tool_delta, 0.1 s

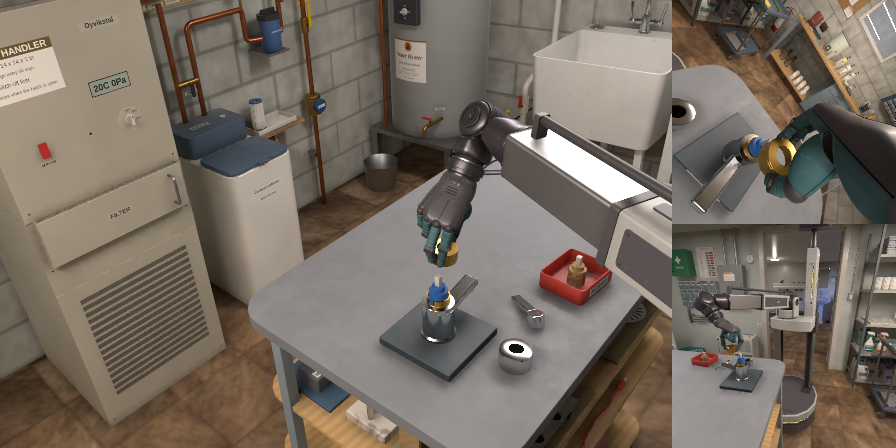R 140 610 872, -15 98 12, -57 1 -82, 43, tips 15 16 122, 24 74 123, 6 74 123, -8 29 65, -17 31 57. Camera 1678, -5 53 85, 100 9 0

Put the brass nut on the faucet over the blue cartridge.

R506526506497512486485t502519496i499490499m500490498r500500499l500500501
